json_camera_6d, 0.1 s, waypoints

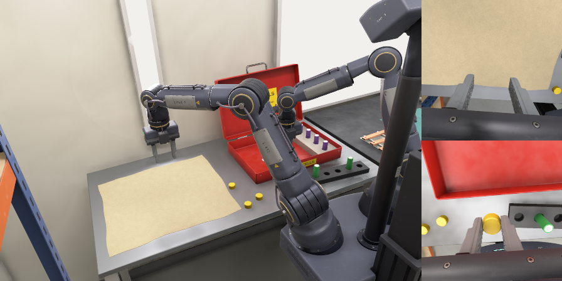R 283 43 1251, 7 86 50, 93 -25 29, 26. L -157 57 1128, 8 86 50, 93 -25 27, 50. Base. Camera 826, -8 -86 -50
{"right": {"position": [0.283, 0.043, 1.251], "rotation": [-0.372, -0.442, 0.816, 0.925, -0.245, 0.289], "gripper": 0.026}, "left": {"position": [-0.157, 0.057, 1.128], "rotation": [-0.359, -0.445, 0.821, 0.930, -0.245, 0.273], "gripper": 0.050}, "base": [0.000, 0.000, 0.000]}

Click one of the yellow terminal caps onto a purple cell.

{"right": {"position": [0.298, 0.027, 1.279], "rotation": [-0.370, -0.446, 0.815, 0.926, -0.248, 0.284], "gripper": 0.000}, "left": {"position": [-0.157, 0.057, 1.127], "rotation": [-0.369, -0.442, 0.817, 0.926, -0.246, 0.285], "gripper": 0.051}, "base": [0.000, 0.000, 0.000]}
